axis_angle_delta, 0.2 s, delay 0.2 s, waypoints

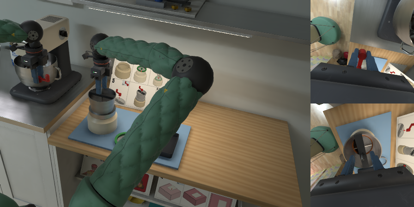R 756 -206 224, 0 0 -100, 97 -25 0, 46. L 735 62 255, 0 0 -100, 97 -25 0, 23. Camera -309 -424 872, 84 -2 -55, 4 -100 9

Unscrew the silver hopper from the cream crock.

right position: 0.0 0.0 0.0
left position: 0.0 -0.1 0.1; gripper: 0.0
